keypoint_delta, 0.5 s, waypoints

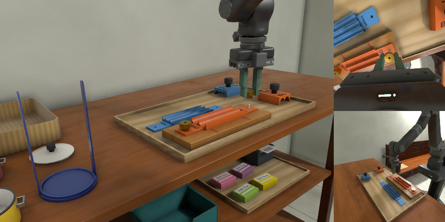R 221 235 801, -1 100 0, 95 1 32, 27. Camera 322, -1 33 94, 100 4 0

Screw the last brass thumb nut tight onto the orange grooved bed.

R500521501525501508475501491
